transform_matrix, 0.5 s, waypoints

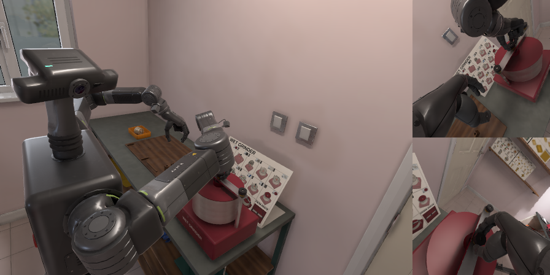R 500 19 286, 1 -1 -100, 2 -100 1, 25, tips 15 26 124, 24 65 126, 6 66 125, -10 43 56, -22 41 51. L 433 268 347, 0 0 -100, -89 46 0, 44, tips 15 -17 124, 24 -76 126, 6 -76 125, -10 -40 66, -21 -39 59. Base. Camera -45 -549 812, 56 71 -43, 80 -59 8
right matrix: 1.000 0.018 0.007 0.500 0.018 -1.000 -0.007 0.019 0.007 0.007 -1.000 0.286; gripper: 0.025; thumb: 0.015 0.026 0.124; index: 0.024 0.065 0.126; middle: 0.006 0.066 0.125; ring: -0.010 0.043 0.056; little: -0.022 0.041 0.051
left matrix: -0.461 -0.887 0.002 0.433 -0.887 0.461 0.001 0.268 -0.001 -0.001 -1.000 0.347; gripper: 0.044; thumb: 0.015 -0.017 0.124; index: 0.024 -0.076 0.126; middle: 0.006 -0.076 0.125; ring: -0.010 -0.040 0.066; little: -0.021 -0.039 0.059
base: 0.000 0.000 0.000

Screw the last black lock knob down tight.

right matrix: 0.919 0.395 0.001 0.500 0.395 -0.919 -0.006 0.019 -0.001 0.006 -1.000 0.287; gripper: 0.036; thumb: 0.015 0.019 0.124; index: 0.024 0.073 0.126; middle: 0.006 0.073 0.125; ring: -0.010 0.042 0.057
left matrix: -0.461 -0.887 0.002 0.433 -0.887 0.461 0.001 0.267 -0.002 -0.002 -1.000 0.347; index: 0.024 -0.077 0.126
base: 0.000 -0.001 0.001
